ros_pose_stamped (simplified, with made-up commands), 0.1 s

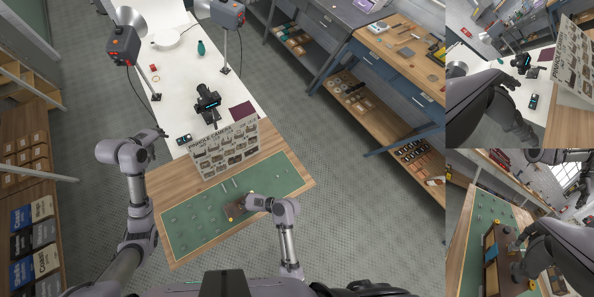R 217 -128 134, 8 16 -98, 18 97 17, 21, tips 15 21 124, 23 71 125, 5 43 74, -11 40 66, -27 38 59. L 481 270 319, 0 0 -100, -94 34 0, 96, tips 15 12 123, 26 -105 124, 5 -106 125, -16 -106 122, -40 -102 103. Base. Head -3 69. Camera 216 -3 940, 36 -2 -93, -5 -100 0
right_pose: {position: {x: 0.2172, y: -0.1275, z: 0.1342}, orientation: {x: 0.092, y: 0.992, z: 0.083, w: 0.032}}
right_gripper: {position: 0.0214}
right_thumb: {thumb_x: 0.0147, thumb_y: 0.0209, thumb_z: 0.1243}
right_index: {index_x: 0.0227, index_y: 0.0712, index_z: 0.1251}
right_middle: {middle_x: 0.0050, middle_y: 0.0435, middle_z: 0.0741}
right_ring: {ring_x: -0.0113, ring_y: 0.0403, ring_z: 0.0655}
right_little: {little_x: -0.0270, little_y: 0.0376, little_z: 0.0595}
left_pose: {position: {x: 0.4805, y: 0.2698, z: 0.3194}, orientation: {x: -0.574, y: 0.819, z: -0.001, w: 0.002}}
left_gripper: {position: 0.0960}
left_thumb: {thumb_x: 0.0150, thumb_y: 0.0120, thumb_z: 0.1231}
left_index: {index_x: 0.0259, index_y: -0.1054, index_z: 0.1244}
left_middle: {middle_x: 0.0050, middle_y: -0.1062, middle_z: 0.1253}
left_ring: {ring_x: -0.0161, ring_y: -0.1063, ring_z: 0.1217}
left_little: {little_x: -0.0397, little_y: -0.1020, little_z: 0.1032}
base: {forward: 0.0000, left: 0.0000, turn_left: 0.000}
head: {pan: -0.050, tilt: 1.200}

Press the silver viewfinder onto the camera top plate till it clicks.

right_pose: {position: {x: 0.2178, y: -0.1264, z: 0.1297}, orientation: {x: 0.092, y: 0.992, z: 0.082, w: 0.032}}
right_gripper: {position: 0.0218}
right_thumb: {thumb_x: 0.0148, thumb_y: 0.0211, thumb_z: 0.1243}
right_index: {index_x: 0.0229, index_y: 0.0713, index_z: 0.1253}
right_middle: {middle_x: 0.0050, middle_y: 0.0435, middle_z: 0.0742}
right_ring: {ring_x: -0.0116, ring_y: 0.0403, ring_z: 0.0649}
right_little: {little_x: -0.0272, little_y: 0.0377, little_z: 0.0590}
left_pose: {position: {x: 0.4805, y: 0.2699, z: 0.3194}, orientation: {x: -0.574, y: 0.819, z: -0.001, w: 0.002}}
base: {forward: 0.0000, left: -0.0001, turn_left: 0.000}
